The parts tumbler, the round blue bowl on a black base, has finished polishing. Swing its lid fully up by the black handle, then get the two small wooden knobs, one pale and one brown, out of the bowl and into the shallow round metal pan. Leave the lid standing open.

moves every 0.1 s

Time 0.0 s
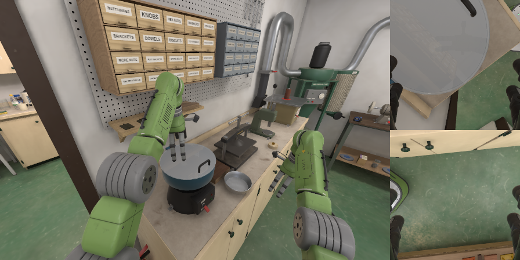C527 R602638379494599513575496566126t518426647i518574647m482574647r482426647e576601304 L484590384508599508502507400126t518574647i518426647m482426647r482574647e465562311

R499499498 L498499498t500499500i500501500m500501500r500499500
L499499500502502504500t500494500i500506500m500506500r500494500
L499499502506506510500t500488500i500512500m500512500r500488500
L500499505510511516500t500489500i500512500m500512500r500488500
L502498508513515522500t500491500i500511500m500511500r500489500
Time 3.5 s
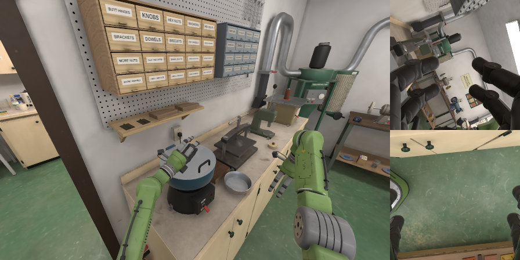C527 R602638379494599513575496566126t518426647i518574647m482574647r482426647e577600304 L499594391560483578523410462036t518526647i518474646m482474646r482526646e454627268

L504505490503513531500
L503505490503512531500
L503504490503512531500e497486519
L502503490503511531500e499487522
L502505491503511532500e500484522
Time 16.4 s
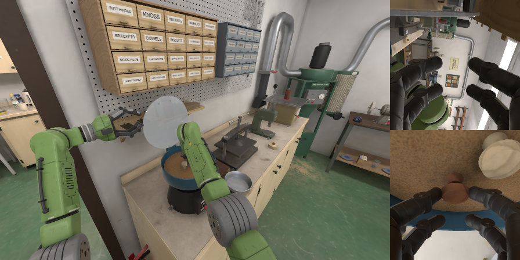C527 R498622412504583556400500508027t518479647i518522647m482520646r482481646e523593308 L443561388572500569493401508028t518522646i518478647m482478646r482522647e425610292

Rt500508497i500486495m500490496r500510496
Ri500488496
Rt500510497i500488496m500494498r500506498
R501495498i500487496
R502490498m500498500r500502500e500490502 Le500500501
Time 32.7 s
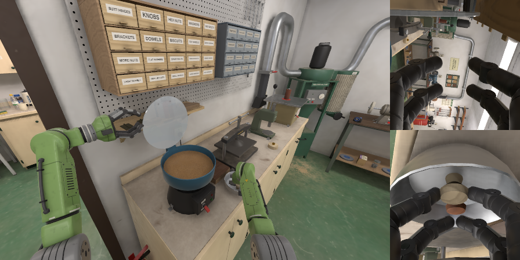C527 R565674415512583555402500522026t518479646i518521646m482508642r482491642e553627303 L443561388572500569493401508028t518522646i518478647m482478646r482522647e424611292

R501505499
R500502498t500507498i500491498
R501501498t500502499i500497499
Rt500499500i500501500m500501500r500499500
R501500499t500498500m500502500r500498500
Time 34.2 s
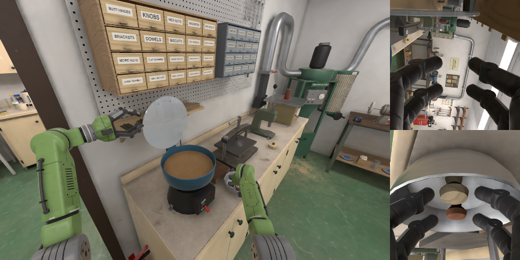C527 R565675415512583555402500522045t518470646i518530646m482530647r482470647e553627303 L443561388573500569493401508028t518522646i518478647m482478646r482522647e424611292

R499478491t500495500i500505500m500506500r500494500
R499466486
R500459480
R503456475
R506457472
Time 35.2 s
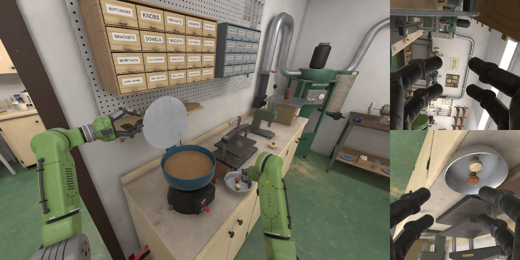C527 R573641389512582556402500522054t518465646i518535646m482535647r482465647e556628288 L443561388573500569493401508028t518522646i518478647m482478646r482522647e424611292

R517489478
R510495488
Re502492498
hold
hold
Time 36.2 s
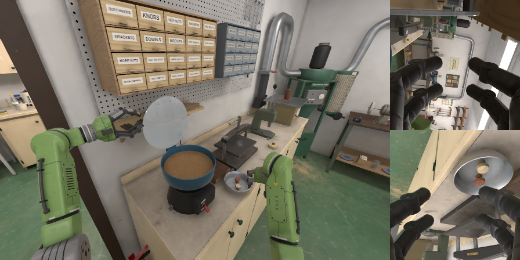C527 R578638384512583555402500522054t518465646i518535646m482535647r482465647e558627285 L442561388573500569493401508028t518522646i518478647m482478646r482522647e424611292

hold
hold
hold
hold
hold
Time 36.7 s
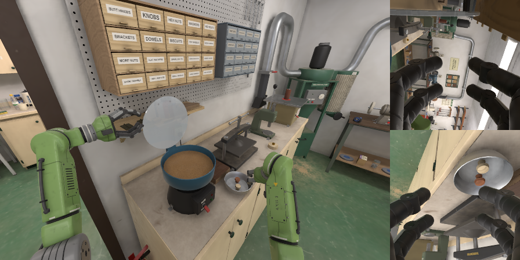C527 R578638384512583555402500522054t518465646i518535646m482535647r482465647e558627285 L443561388573500569493401508028t518522646i518478647m482478646r482522647e424611292

done
